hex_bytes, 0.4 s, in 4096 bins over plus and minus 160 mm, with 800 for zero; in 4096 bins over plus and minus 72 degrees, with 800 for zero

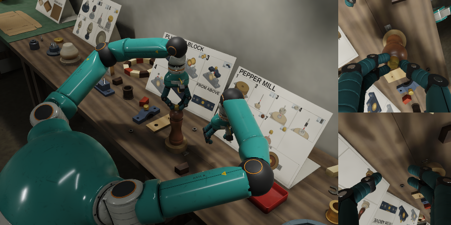R 174 812 989, -8 93 35, -98 0 -21, 44, tips 0 -31 146, 12 30 147, -12 30 147. L 23 728 1075, 0 100 0, -98 0 -19, 15, tips 0 17 145, 12 -16 146, -12 -15 146. Base. Camera 930, 0 58 82, 100 1 0

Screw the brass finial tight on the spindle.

800800800800800800A778008008008008008008008008008128008037FD800295DCB800800800800800800800800800800800800
